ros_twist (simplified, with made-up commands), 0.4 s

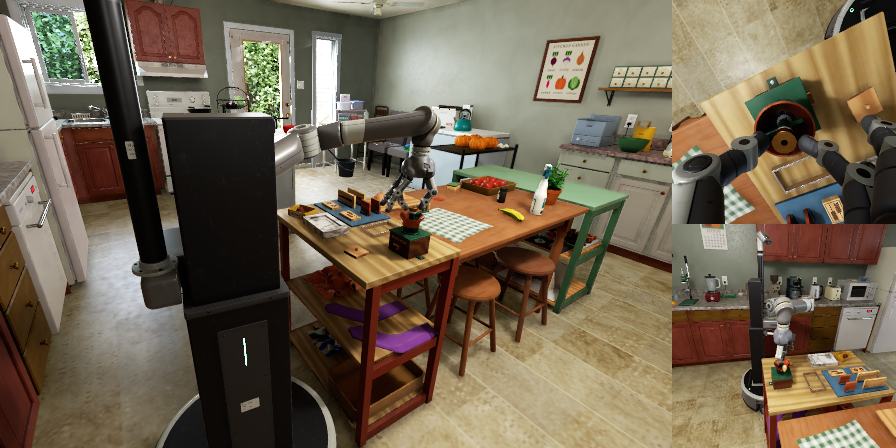R 95 -649 984, 0 0 -100, 34 94 0, 33, tips 0 -29 175, 30 97 175, 0 27 178, -30 105 172. Base. Camera -796 77 1362, 83 -40 -38, -42 -91 3

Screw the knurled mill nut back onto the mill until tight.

twist: {linear: {x: -0.001, y: 0.000, z: 0.112}, angular: {x: 0.00, y: 0.00, z: 0.00}}
gripper: {position: 0.044}
thumb: {thumb_x: 0.000, thumb_y: 0.000, thumb_z: 0.000}
index: {index_x: 0.000, index_y: 0.046, index_z: -0.029}
middle: {middle_x: 0.000, middle_y: 0.000, middle_z: 0.000}
ring: {ring_x: 0.000, ring_y: 0.025, ring_z: -0.017}
cmd_vel: {linear: {x: 0.000, y: 0.000}, angular: {z: 0.000}}
